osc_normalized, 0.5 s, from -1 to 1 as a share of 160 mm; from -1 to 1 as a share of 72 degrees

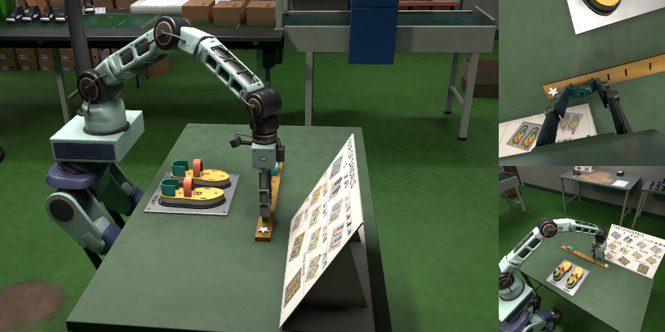R 580 -317 879, 0 0 -100, 0 100 0, 59. Base. Camera 719 -1611 1616, -12 89 -43, 99 13 -3

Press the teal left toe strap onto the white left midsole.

[-0.298, 0.321, 0.222, 0.000, 0.000, 0.000, 0.28, 0.000, 0.000, 0.000]
